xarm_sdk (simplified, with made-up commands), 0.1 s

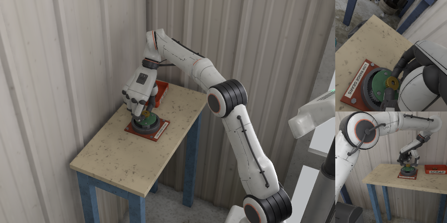R 599 -227 797, 0 -1 -100, 6 100 -1, 11, tips 24 43 154, 25 89 155, 9 62 102, -14 57 91, -30 56 82. Camera 17 874 1880, 31 -70 -65, -91 -42 2
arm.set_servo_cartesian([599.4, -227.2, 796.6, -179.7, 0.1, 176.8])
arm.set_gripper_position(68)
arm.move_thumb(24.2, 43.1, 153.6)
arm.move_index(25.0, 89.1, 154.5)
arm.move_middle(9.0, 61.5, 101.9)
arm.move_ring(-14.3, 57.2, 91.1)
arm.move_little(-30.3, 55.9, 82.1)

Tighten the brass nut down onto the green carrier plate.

arm.set_servo_cartesian([599.1, -227.4, 797.4, -179.7, 0.0, 172.8])
arm.set_gripper_position(0)
arm.move_thumb(26.9, 62.7, 145.4)
arm.move_index(28.7, 72.4, 146.5)
arm.move_middle(9.0, 61.5, 96.9)
arm.move_ring(-14.3, 57.2, 87.1)
arm.move_little(-29.3, 56.9, 78.1)
